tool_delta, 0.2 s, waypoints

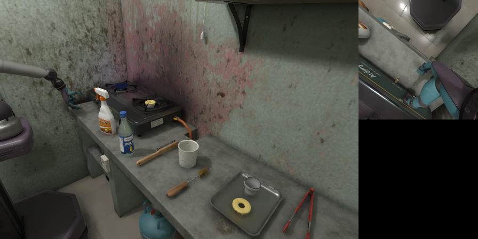R -649 531 1229, 71 46 53, -26 88 -41, 78, tips 15 0 124, 23 93 125, 6 93 125, -10 40 66, -22 39 59. Base. Camera 636, 1 47 88, 100 -3 0

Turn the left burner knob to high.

done
